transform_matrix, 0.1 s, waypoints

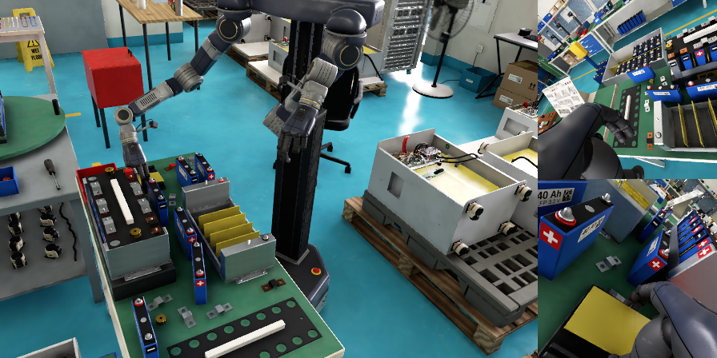R 431 -379 39, 0 0 -100, 48 88 0, 68, tips 15 8 124, 24 90 125, 6 93 126, -10 42 56, -22 42 51. L 412 230 355, 0 0 -100, -100 0 0, 40, tips 15 -19 124, 24 -74 126, 6 -74 125, -10 -40 66, -21 -39 59. Base. Camera 1357 713 962, -72 -42 -55, -53 84 6
right matrix: -0.878 0.479 0.002 0.431 0.479 0.878 0.001 -0.379 -0.001 0.002 -1.000 0.039; gripper: 0.068; thumb: 0.015 0.008 0.124; index: 0.024 0.090 0.125; middle: 0.006 0.093 0.126; ring: -0.010 0.042 0.056; little: -0.022 0.042 0.051
left matrix: -0.001 -1.000 -0.001 0.412 -1.000 0.001 0.001 0.230 -0.001 0.001 -1.000 0.355; gripper: 0.040; thumb: 0.015 -0.019 0.124; index: 0.024 -0.074 0.126; middle: 0.006 -0.074 0.125; ring: -0.010 -0.040 0.066; little: -0.021 -0.039 0.059
base: 0.000 0.000 0.000

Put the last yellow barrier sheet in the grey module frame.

right matrix: -0.878 0.479 0.003 0.429 0.479 0.878 -0.003 -0.381 -0.004 -0.001 -1.000 0.050; gripper: 0.053; thumb: 0.016 0.018 0.124; index: 0.023 0.082 0.125; middle: 0.006 0.086 0.125; ring: -0.010 0.041 0.057; little: -0.021 0.041 0.052
left matrix: 0.000 -1.000 -0.002 0.411 -1.000 0.000 0.002 0.229 -0.002 0.002 -1.000 0.356; index: 0.023 -0.074 0.125; middle: 0.006 -0.075 0.126
